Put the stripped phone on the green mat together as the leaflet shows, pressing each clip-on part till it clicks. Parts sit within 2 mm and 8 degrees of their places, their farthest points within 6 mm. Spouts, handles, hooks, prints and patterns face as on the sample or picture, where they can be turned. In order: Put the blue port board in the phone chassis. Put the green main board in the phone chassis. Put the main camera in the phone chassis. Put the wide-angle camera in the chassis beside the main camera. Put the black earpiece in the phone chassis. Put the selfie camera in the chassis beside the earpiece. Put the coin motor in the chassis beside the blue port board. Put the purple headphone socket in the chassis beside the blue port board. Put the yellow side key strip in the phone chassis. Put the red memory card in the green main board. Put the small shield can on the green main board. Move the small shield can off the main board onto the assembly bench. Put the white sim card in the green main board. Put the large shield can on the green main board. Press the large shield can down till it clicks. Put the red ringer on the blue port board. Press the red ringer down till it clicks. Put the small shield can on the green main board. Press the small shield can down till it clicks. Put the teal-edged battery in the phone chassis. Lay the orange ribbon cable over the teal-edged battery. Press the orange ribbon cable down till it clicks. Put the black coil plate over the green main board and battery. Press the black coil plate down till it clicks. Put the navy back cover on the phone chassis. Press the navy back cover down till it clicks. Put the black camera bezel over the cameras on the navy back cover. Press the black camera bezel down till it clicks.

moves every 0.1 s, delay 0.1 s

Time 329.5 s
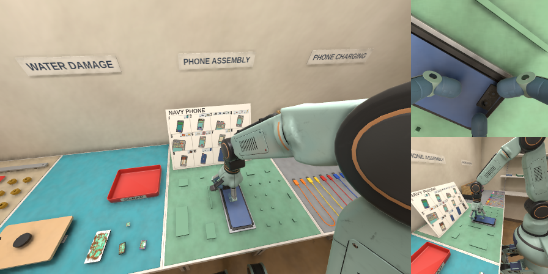C538 R526633329500600501481499598041t500471632i525514633m475514633e547513267

hold
R500499500
hold
hold
R500501502t500507500i495498500m505498500
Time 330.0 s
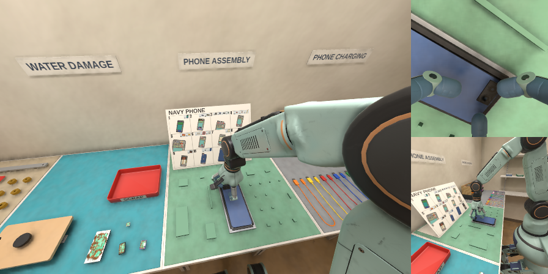C538 R526632329500600501481499598041t500471632i525514633m475514633e547512267

R499502504
R499504505i495497500m505497500
R499504506t500503500i496497500m505497500
R499504505t500502500i496497500m504497500
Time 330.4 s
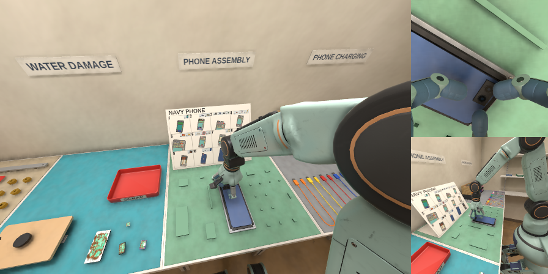C538 R525634331500600500481500598029t500478632i520511633m481511633e547513269

R499503504499500500500t500502500i496497500m505497500
Rt500503500i495497500m505497500
Rt500504500i495497500m505497500
R500500500t500504500i495498500m505497500
